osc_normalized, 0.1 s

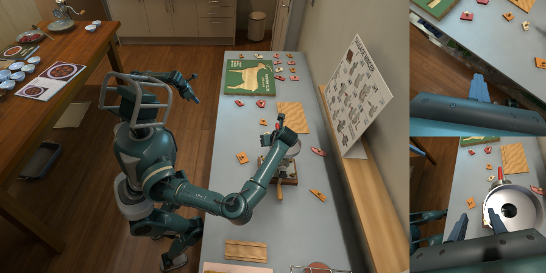R 517 -222 285, 18 61 -78, 95 -30 -2, 46. L 389 291 180, 49 -7 -87, -13 -99 0, 0. Base. Camera 3 -812 1118, 24 64 -73, 91 -40 -5

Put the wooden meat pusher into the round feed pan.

[-0.110, -0.066, -0.053, -0.005, -0.038, 0.080, -0.09, 0.000, 0.000, 0.000, 0.000, 0.000, 0.000, 1.00, 0.000, 0.000, 0.000]
